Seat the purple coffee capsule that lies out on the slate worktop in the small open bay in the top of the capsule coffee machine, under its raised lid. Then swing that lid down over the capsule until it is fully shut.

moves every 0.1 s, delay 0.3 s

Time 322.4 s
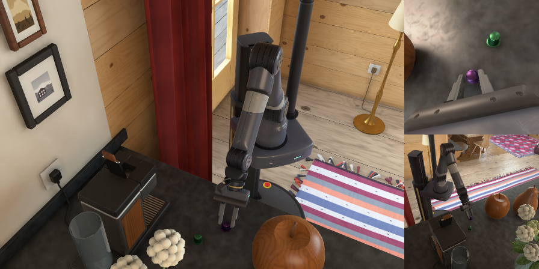C543 R518790449482583447405500532032e553679529

hold
R503500498500501500497
hold
R503500498500500501497
hold
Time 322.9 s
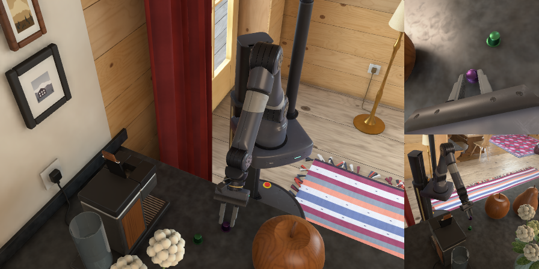C543 R518790450482583447405501532026e553678530

R502500498501500500497
hold
hold
hold
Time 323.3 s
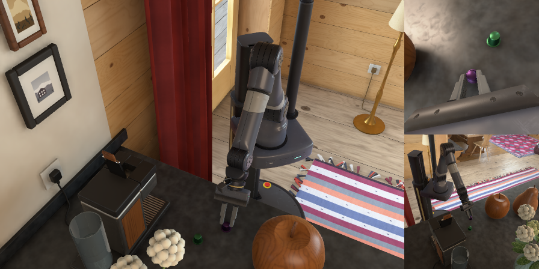C543 R518790450482583447405500533024e553678530

R503494499
R502486499
R500473499
R496462501500501500500
R487457504500502500500
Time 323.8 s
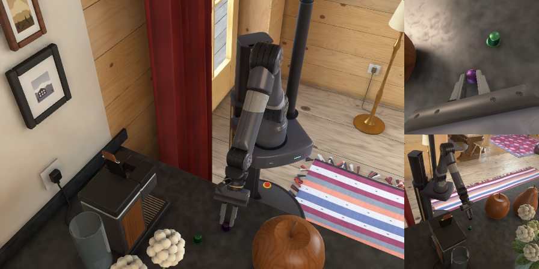C543 R518788450482583447405500532023e554677532

R477456507500503501500
R471457508500503501500
R470458509500502500500
R470458509500502500500
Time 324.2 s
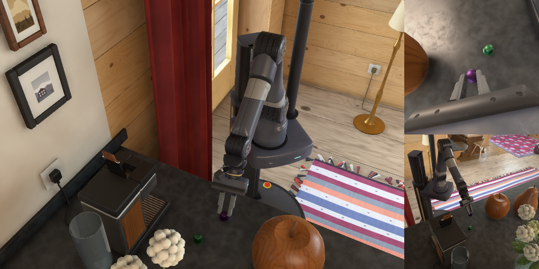C543 R513771451481583447406500534023e557673543

R470458509500503500500
R469459509501503500500
R469459509501503501500
R470458509500503501500
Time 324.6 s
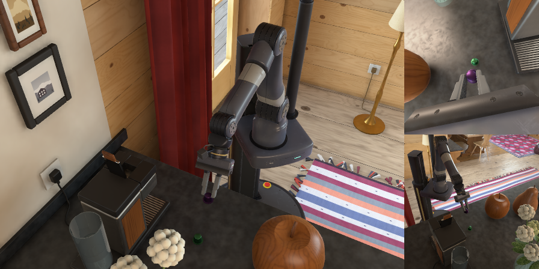C543 R501755455479583448407500537023e557671548

R470459509
R469459509500502500500
R469461509500503500500
R464465507500503501500
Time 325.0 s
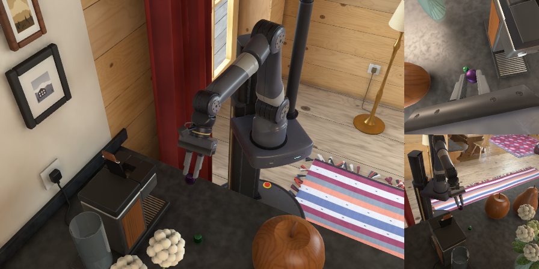C543 R487736460477583449409500541023e556671551

R458474504500503501500
R453489499500503500500
R450502495500502500500
R453511492500502501500
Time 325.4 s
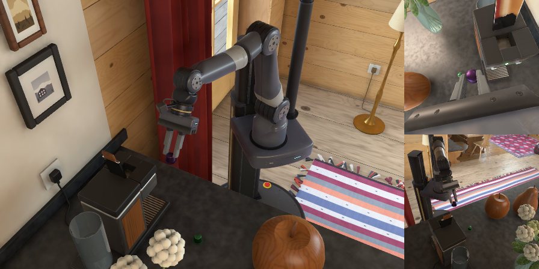C543 R472718464475583450410500544023e550672550

R459513492
R472510494
R484507497500501500500
R494503498
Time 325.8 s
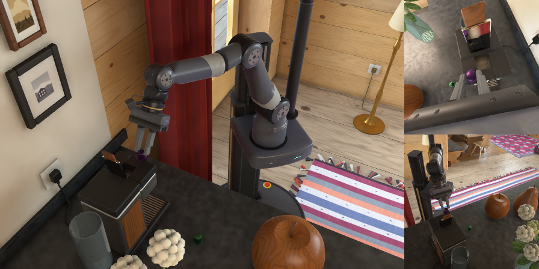C543 R450717463474583451412500547023e534680541

hold
hold
hold
R502503498
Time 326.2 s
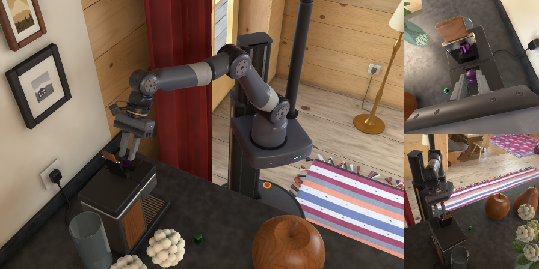C543 R441720461473583451412500548023e526686537

R501505496500499501500
R501508495
R501510494500499500500
R501512495
R501512497500499500500
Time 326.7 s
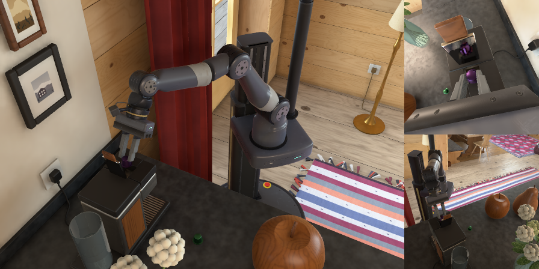C543 R441720460473583451412499548023e526686537

R502512499
R502511500
R502508500
R502506499
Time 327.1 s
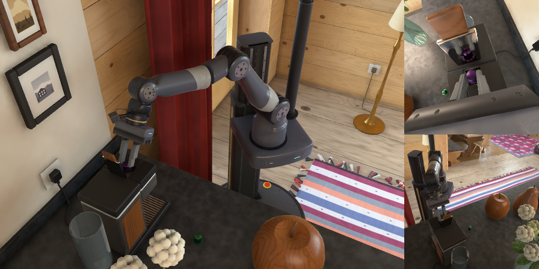C543 R440726459474583450411500546023e526686536

hold
hold
R502501499
hold
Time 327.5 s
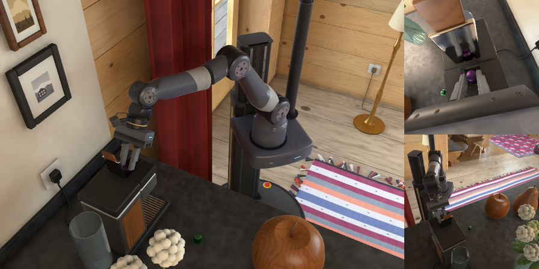C543 R440729459474583450411500546023e526686536

hold
R502502499
R502504499
R502507499
R502509500
R502507500
R502505499500500500503
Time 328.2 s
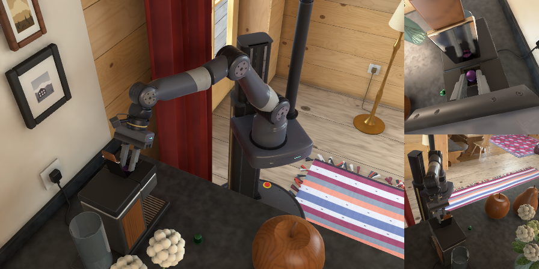C543 R440729459474583450411500546023e526686536

hold
hold
hold
hold
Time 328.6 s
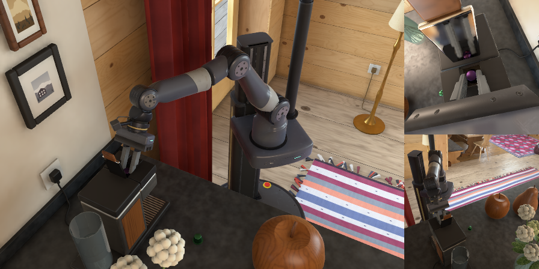C543 R440732459474583450411500546025e526686537

hold
R502496499
R502490499500500500490
R502479497498500501490
R501469496496500503497
R497469491492500505507
R495464486487500507503
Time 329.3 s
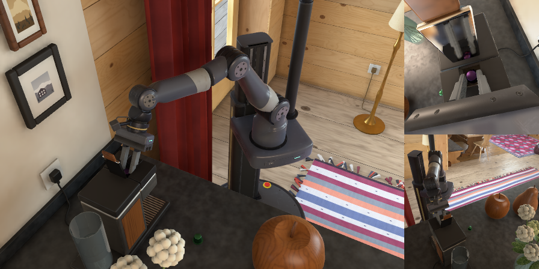C543 R440731459474583451411500547024e526686536

R494460485485500508500
R494459484484500509497
R494459483484500509500
R494461484485500508500
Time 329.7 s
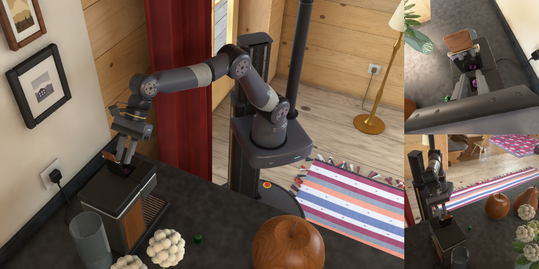C543 R438714455468572439411500547019e527685538

R492476481488500506500
R490493478492500504500
R492505480496500503500
R496508487
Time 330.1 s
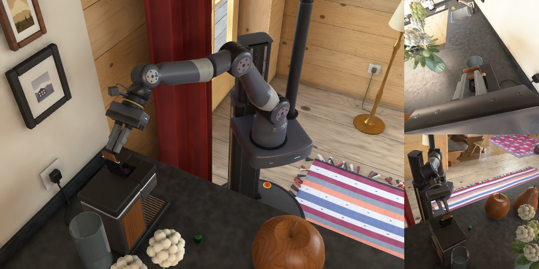C543 R435696448460552425412500547015e527685538

R500506494
hold
hold
hold
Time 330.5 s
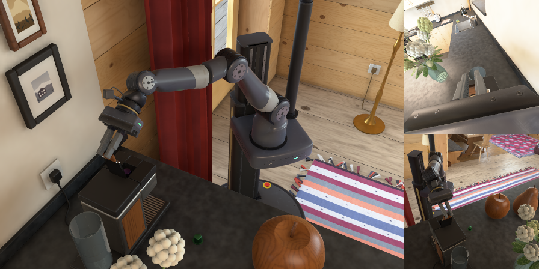C543 R431697441459547422412499547015e524688535

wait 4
R504502505501499499500
R508503512502499498500
R513502521504500497500
R518505529506500497500
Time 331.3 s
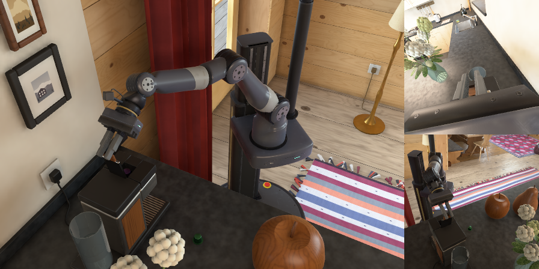C543 R431698441459547422411499546015e524688535

R520510534507500496500
R520515535508500496500
R519520533508500496500
R519525531508500496500
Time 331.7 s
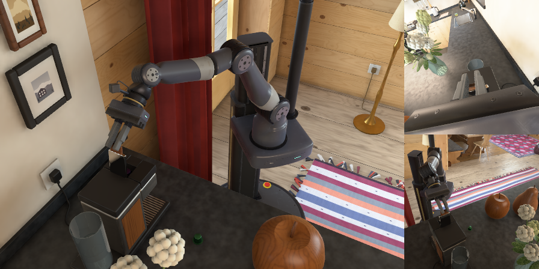C543 R438700454462555425411501546016e531681543

R517529526508500496500
R514532522508500496500
R510531515508500496500
R507528509507500497500
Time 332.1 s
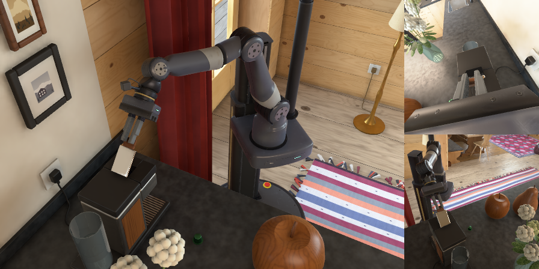C543 R444708466465564431411500546015e538676549

R505523504505500498500
R504519502
R503516500502500499500
R502513500
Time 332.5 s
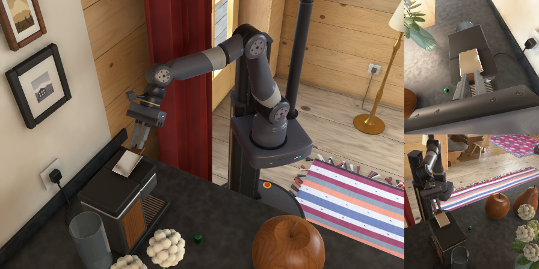C543 R447722473468573439411500546015e540675551

R502516500
R502518500
R502516500
hold
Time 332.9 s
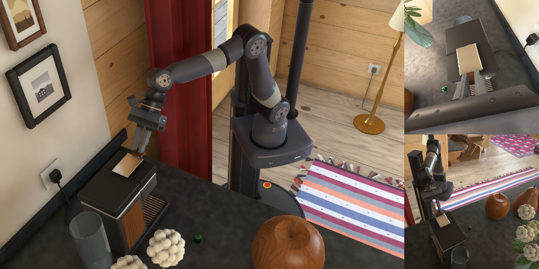C543 R447725473468573439411500546015e540675551

hold
R502511500
R502505500504500497505
R504492504
R507479510502500499530
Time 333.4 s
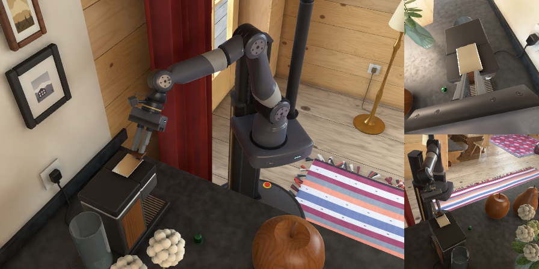C543 R447725473468572438411500546015e540675551

R513470521
R518472529500500500536
R518476531
R516481526501500500524
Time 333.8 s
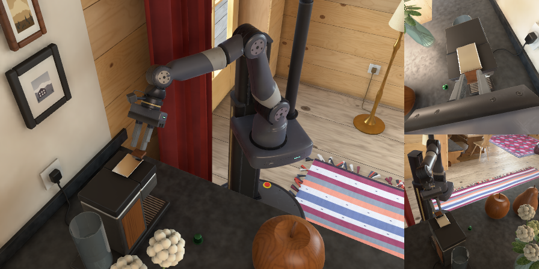C543 R448721475469574440411500546029e541674552

R512488518
R508493510
R504497504
hold
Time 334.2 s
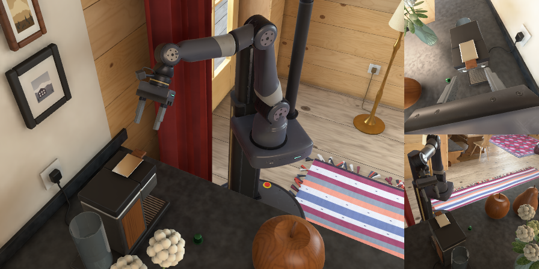C543 R455710488469574440411500546065e551670559

hold
hold
hold
hold
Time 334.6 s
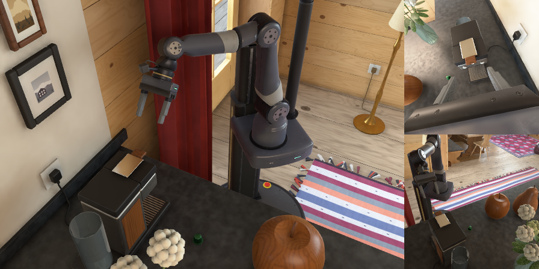C543 R457708491469574441411500546071e553670561

hold
hold
hold
hold
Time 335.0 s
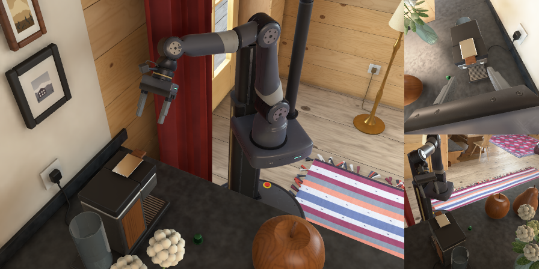C543 R457708491469574441411500546071e553670561

hold
hold
hold
hold
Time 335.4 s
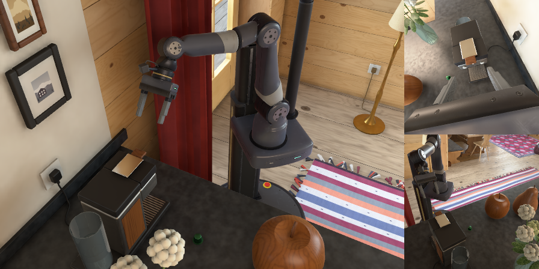C543 R457708491469574441411500546071e553670561

done
